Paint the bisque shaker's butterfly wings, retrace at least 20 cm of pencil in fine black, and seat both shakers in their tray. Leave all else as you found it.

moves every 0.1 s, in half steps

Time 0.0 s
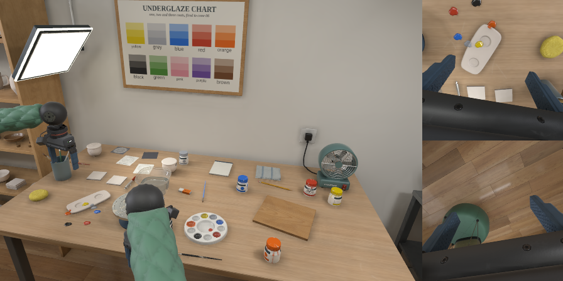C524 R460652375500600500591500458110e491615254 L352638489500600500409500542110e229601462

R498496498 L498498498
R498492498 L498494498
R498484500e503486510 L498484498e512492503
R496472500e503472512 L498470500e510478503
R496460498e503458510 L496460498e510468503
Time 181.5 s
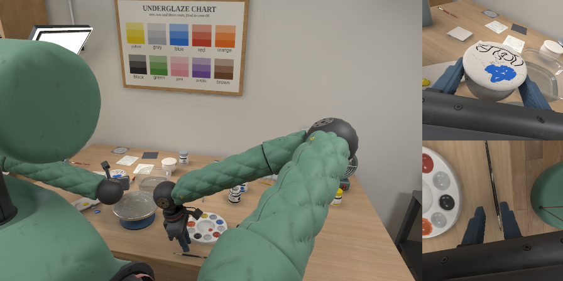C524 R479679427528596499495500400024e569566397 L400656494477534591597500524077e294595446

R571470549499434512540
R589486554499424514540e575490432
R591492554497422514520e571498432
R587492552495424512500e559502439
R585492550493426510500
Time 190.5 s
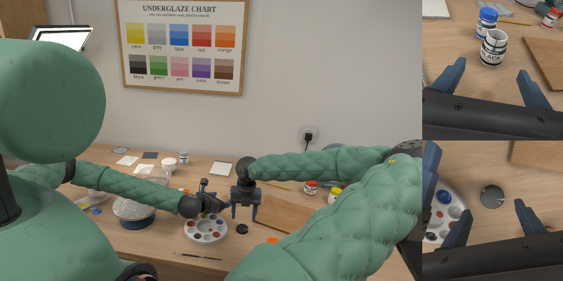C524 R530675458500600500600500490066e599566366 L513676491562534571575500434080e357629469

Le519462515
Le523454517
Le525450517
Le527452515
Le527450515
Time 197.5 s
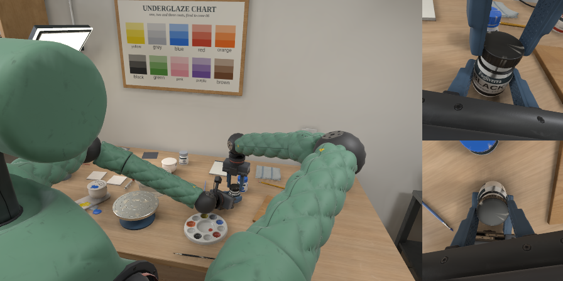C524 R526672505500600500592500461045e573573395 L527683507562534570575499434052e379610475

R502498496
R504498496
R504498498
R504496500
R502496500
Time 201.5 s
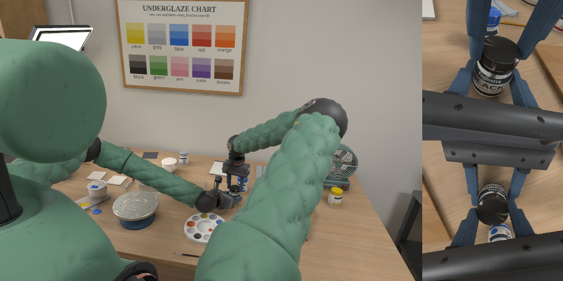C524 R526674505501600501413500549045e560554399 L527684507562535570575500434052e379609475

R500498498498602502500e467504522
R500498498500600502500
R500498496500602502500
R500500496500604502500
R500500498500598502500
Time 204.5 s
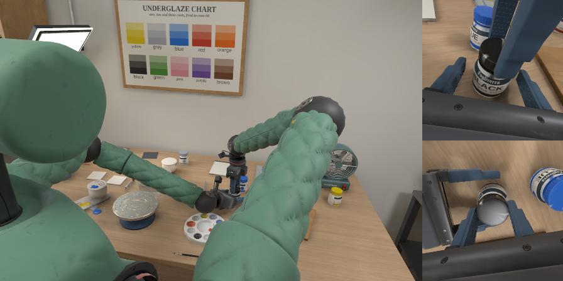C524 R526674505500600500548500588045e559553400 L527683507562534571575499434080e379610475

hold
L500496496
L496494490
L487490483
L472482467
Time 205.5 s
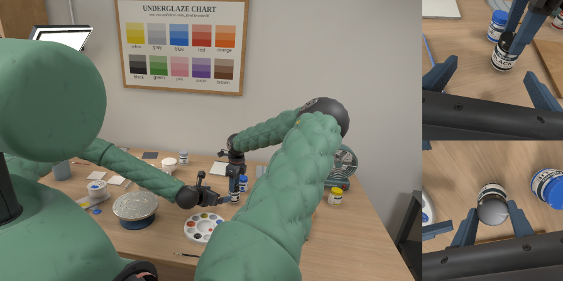C524 R524671504500600500547500589045e561553399 L505672496557543570578499437104e362601475

R446468461500486500500e518518493 L388436504481492517500e409420491
R417482442500478500500e500502500 L388438508479490517500e411420482
R400490431500474500500e488494505 L383440514475490517500e411420478
R394494427500472500500e482492509 L383442520473490517500
R396498425500472500500e477494513 L385448530471488519500
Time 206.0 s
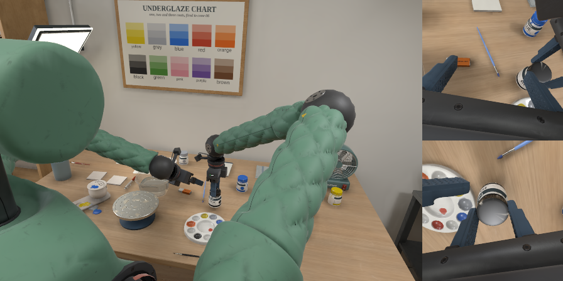C524 R500668488501600501526499597045e562549396 L474656500543565563583499444104e335579469

R396496425500472502500e473492515 L388452540469486522500
R396496425498472502500 L395462555467486522500
R398496427498474500500 L403476571465486522500
R396498427500474500500 L418492588463484520500
R394498427500472500500 L437504601463484520500
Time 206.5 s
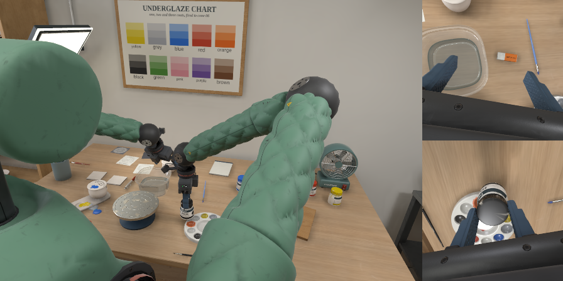C524 R472668468500600501501499600045e553542399 L449651518522588542590499456104e320565461

R402500431500474500500 L455518608465486518500
R413504438500476502500 L471528610467488516500
R440516455500484502500 L483536609471488513500e588522540
R471526475500492500500 L493540608473488513500e608532545
R489522489 L502542610473490511500e620544544
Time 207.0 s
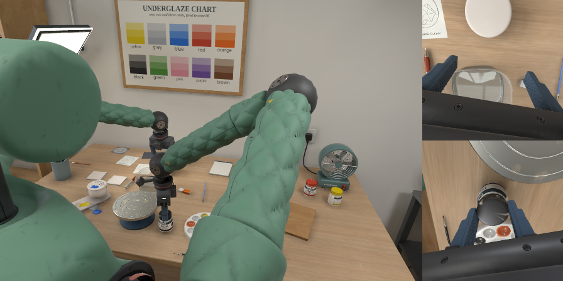C524 R455673457500600500485500599045e543542404 L442661549506599515594499467104e337568469

R498512496 L505542604474490509500
L504536588480492509500
R500500496500500500521 L503530568486494507500
L502512534494496504500
R500498496
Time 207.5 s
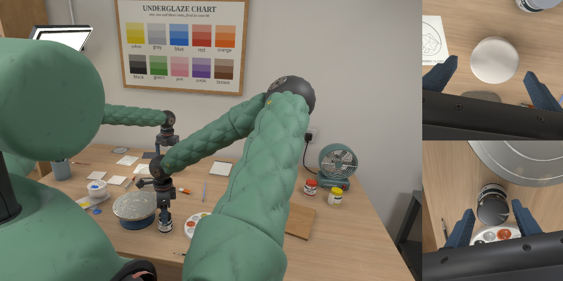C524 R455674457500600500485500599066e542543405 L443669568500600499596500472104e361579475

L500494496502500500500
L500496496
hold
hold
hold
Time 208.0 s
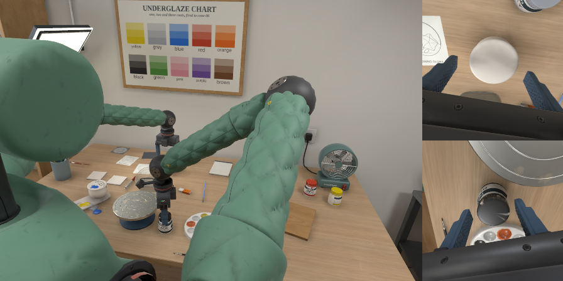C524 R455674457500600500485500599066e543543405 L443669568500600500596500472104e361579475

hold
hold
hold
R502496496 L500494496
L498494496
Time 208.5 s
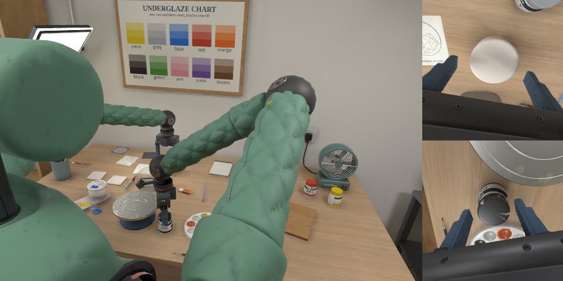C524 R455674457500600500485500599066e543543405 L443669568500600500596500472104e360579475

hold
hold
hold
R500492496
R500482496
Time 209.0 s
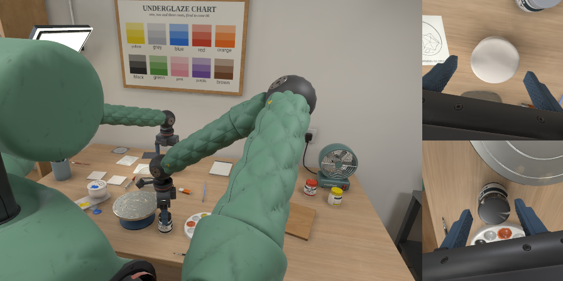C524 R455673457500600500485500599066e543542405 L443669568500600500596500472104e360579475

R500462498
R502444498
R502426498
R502418498e509472482
R500424498e507476484
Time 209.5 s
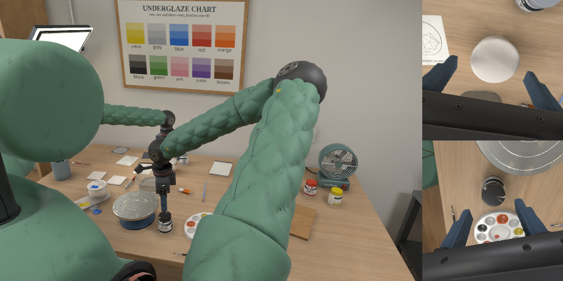C524 R455657457500600501485499599066e545534400 L443669567500600500596500472104e360579475

R500438496e507486490
R500462498e504498498
hold
hold
hold
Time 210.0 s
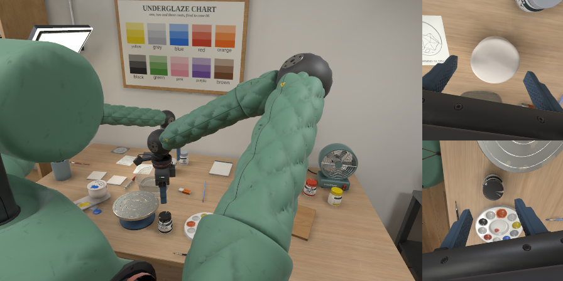C524 R455650457500600500485500599066e546529397 L443669568500600500596500472104e360579475

hold
hold
L502500496
L504508496e530518504
L506524498e536528506
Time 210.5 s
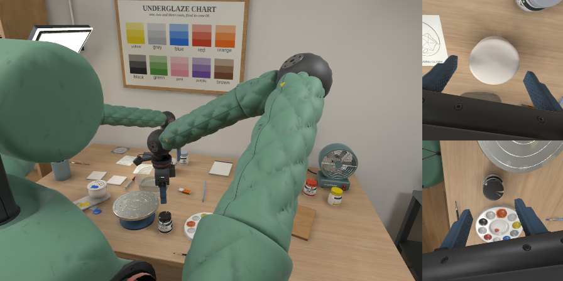C524 R455650457500600500485500599066e546529397 L443671567500600500596500472104e361579475

L506536498e540534508
L502540498e536542508
L500534498e532540506
L500526496
L502514496
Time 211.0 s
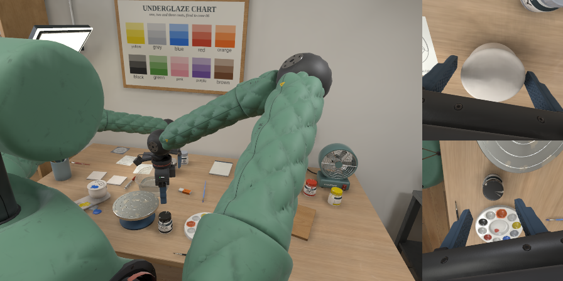C524 R455651457500600500485500599066e546529397 L444681568500600500596500472104e363584476

hold
hold
L502494498500500500460
L500496498500500500460
L500496498500500500460
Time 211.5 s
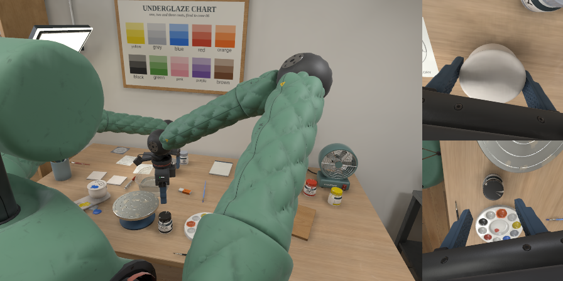C524 R455650457500600500485500599066e546529397 L444682568500600500596500472081e364585476

L500496496500500500460
L500496496500500500490
L500496496500500500490
L500496498500500502490
hold
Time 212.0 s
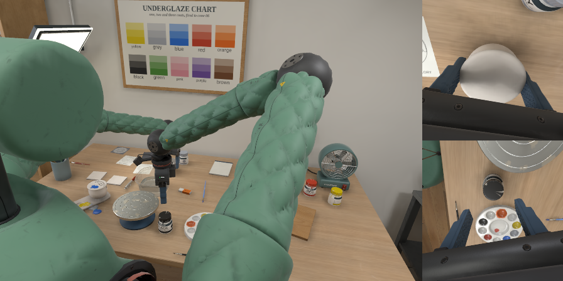C524 R455650457500600500485500599066e546529397 L444681568500600500596500472080e364585476

hold
hold
hold
hold
hold
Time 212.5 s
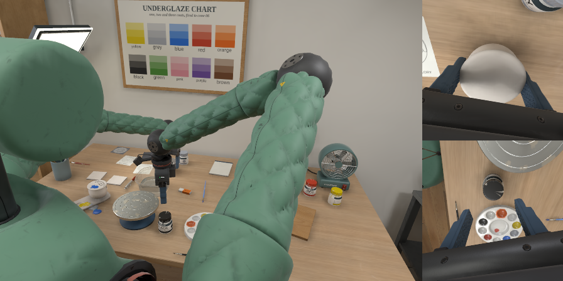C524 R455650457500600500485500599066e546529397 L444681568500600500596500472080e364585476

hold
L502496498
hold
hold
hold
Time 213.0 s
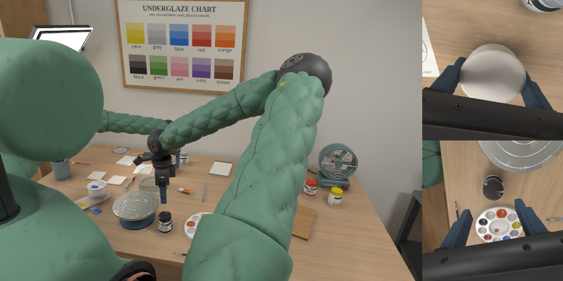C524 R455650457500600500485500599066e546529397 L444681568500600500596500472080e364585476

L500492496
L498486496
L490470495500498500500
L476454491500494500500
L443448483500488500500e460480492
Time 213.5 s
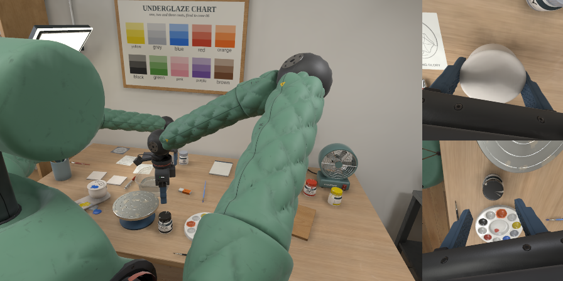C524 R455651457500600500485500599066e546529397 L440675567500600500597500475080e360582476

L411452474500482500500e429480486
L392456467500478498500e411480478
L386460460500476500500
L390460453500474500500
L393464445498474500500
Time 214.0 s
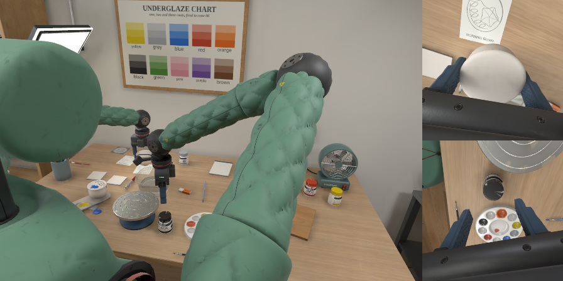C524 R455650457500600500485500599066e546529397 L411665557501600501600499496080e331573467

L399466435498474500500e408490459
L406470425498474502500e409490452
L413472412498472502500e409500448
L421478402498472500500e409506443
L435482395500474500500e415510440
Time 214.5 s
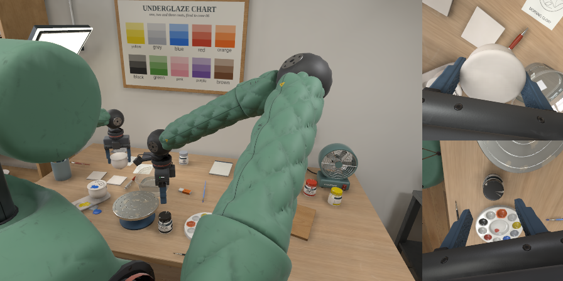C524 R455650457500600500485500599066e547530397 L388659534501600500598499521080e301571450

L444486389500474502500e421516440
L452490382498474502500e425522438
L460492388498476500500e435526441
L467494400498480500500e445526447
L478494421498484500500e466518464
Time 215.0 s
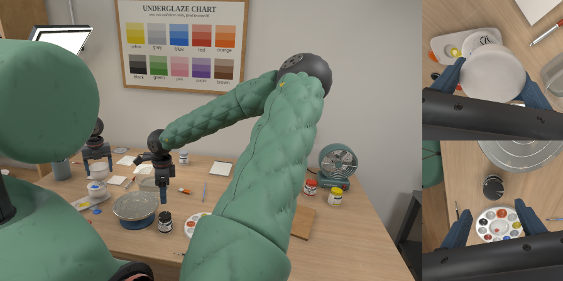C524 R455650457500600500485500599066e547530397 L376657506500600501591499542080e279577431

L488496457
L497496484
hold
hold
L505492484500502500500
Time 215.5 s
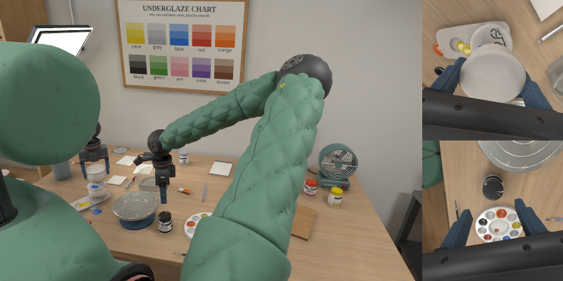C524 R455651457500600500485500599066e547530397 L376657502500600500590500544080e276578428

L514486465500506500500
L529476432500512500500
L541470404500520500500
L544468388500526500500
L536472388500532500500
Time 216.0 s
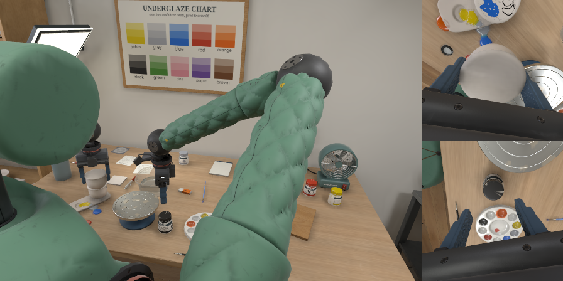C524 R455650457500600500485500599066e547530397 L384651481500600500596500528080e273580424

L506486412500544500500e479508475
L467500446498552500500
L432518501498546500500
L410532545498538500500
L409536569500530500500
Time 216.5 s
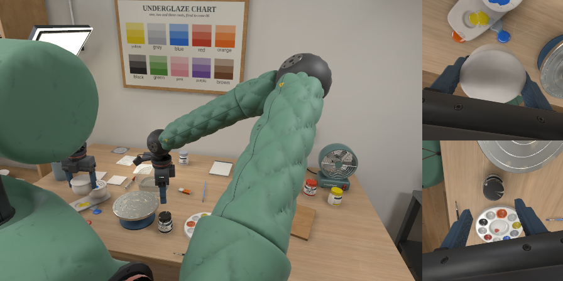C524 R455650457500600500485500599066e546530397 L370656478500600499599499488080e264587412

L418536572502524500500
L437542555502516502500
L460548534502510502500
L481554517
L494556504
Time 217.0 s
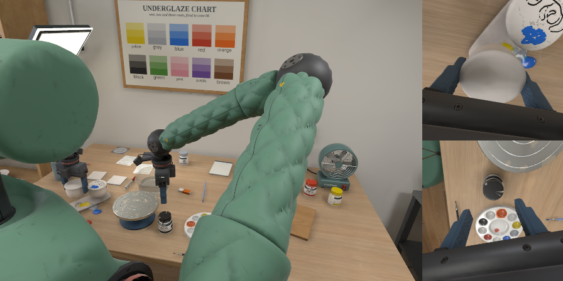C524 R455650457500600500485500599066e547530397 L357670489500600500597500477080e263589409

L500554498
L502544496
L502528496
L502514498
hold
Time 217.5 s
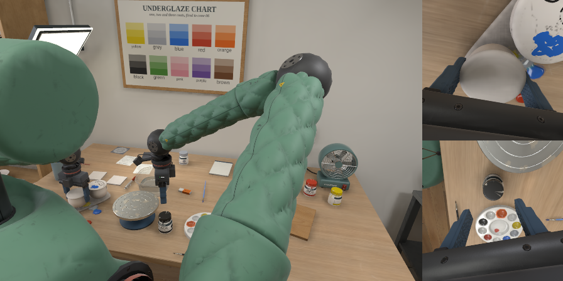C524 R455650457500600500485500599066e547530397 L358680489500600500597500477080e264589411

hold
L500498498
hold
hold
hold
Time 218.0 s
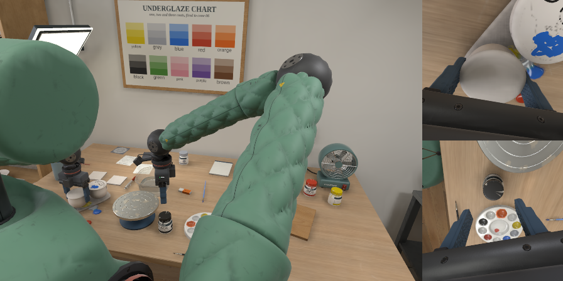C524 R455650457500600500485500599066e547530397 L358680489500600500597500477080e264589411

L500496498
hold
hold
hold
hold
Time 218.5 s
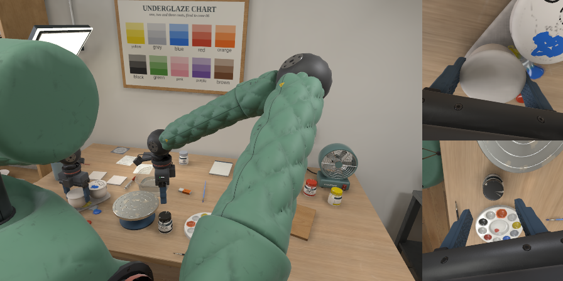C524 R455650457500600500485500599066e547530397 L358680489500600500597500477080e264589411

hold
hold
hold
L500496498500500500514
hold
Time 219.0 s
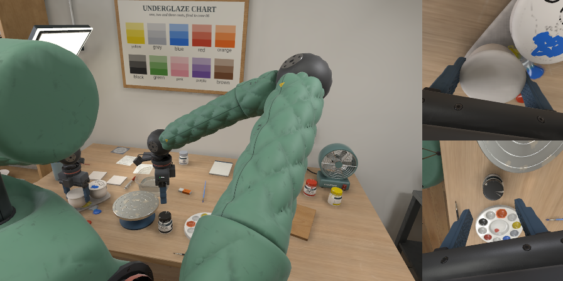C524 R455650457500600500485500599066e547530397 L358680489500600500597500477089e264589411

hold
hold
hold
hold
hold
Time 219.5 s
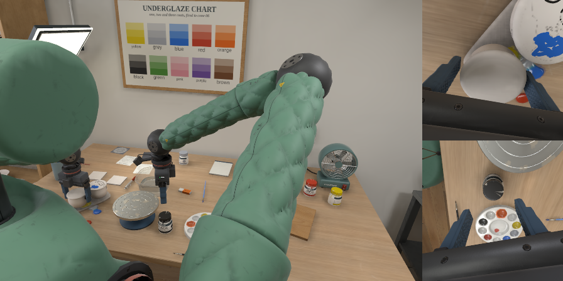C524 R455650457500600500485500599066e547530397 L357680490500600500597500477094e264589411

hold
hold
L500492496
L500488496
L500472498
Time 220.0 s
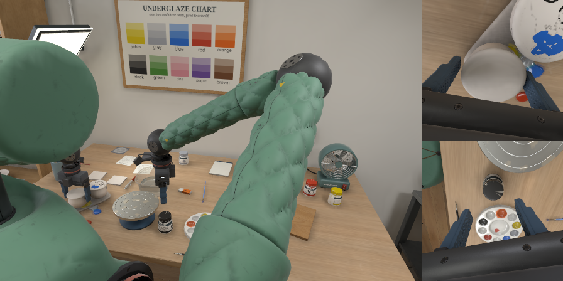C524 R455650457500600500485500599066e547530397 L357678489500600500597500477094e264589411

L500450498
L500430496
L500416498
L500416498
L502426498
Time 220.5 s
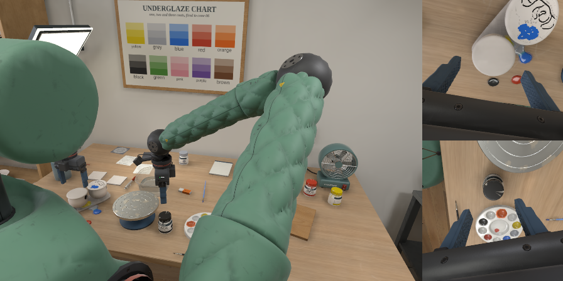C524 R455650457500600500485500599066e547530397 L357659489500600500597500477094e262589407

L502450498
L502478498
hold
hold
L500496496
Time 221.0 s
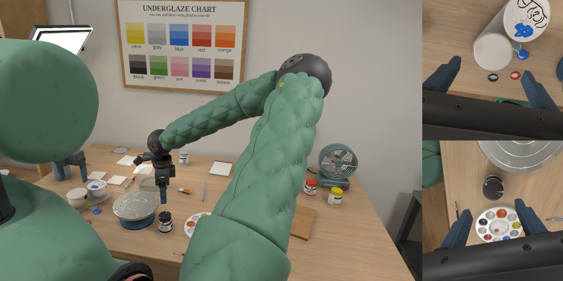C524 R455651457500600500485500599066e547530397 L357655489500600500597500477094e262589407

hold
hold
L504496496
hold
hold
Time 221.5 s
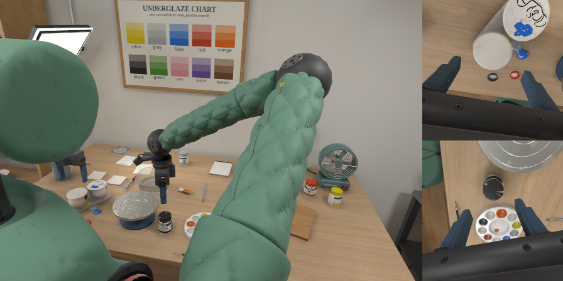C524 R455650457500600500485500599066e547530397 L357655489500600500597500477094e262589407

L502496498
hold
hold
hold
hold
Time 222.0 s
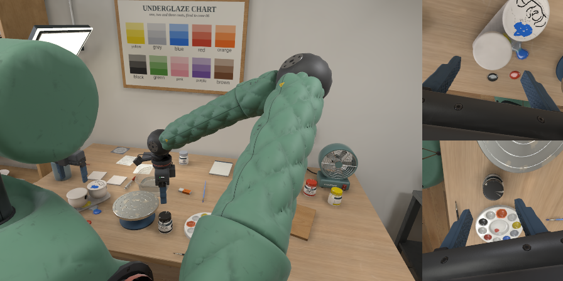C524 R455650457500600500485500599066e547530397 L358655489500600500597500477094e262589407

hold
hold
hold
hold
hold
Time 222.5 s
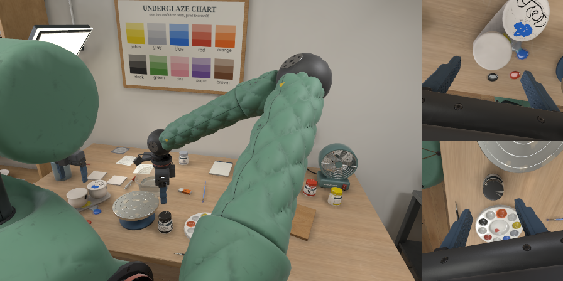C524 R455650457500600500485500599066e547530397 L358655489500600500597500477094e262589407

hold
hold
hold
hold
hold
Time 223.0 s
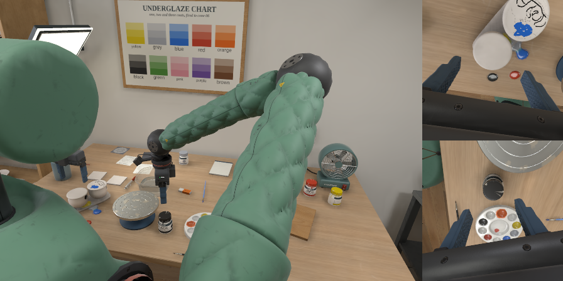C524 R455650457500600500485500599066e547530397 L358655489500600500597500477094e262589407

done
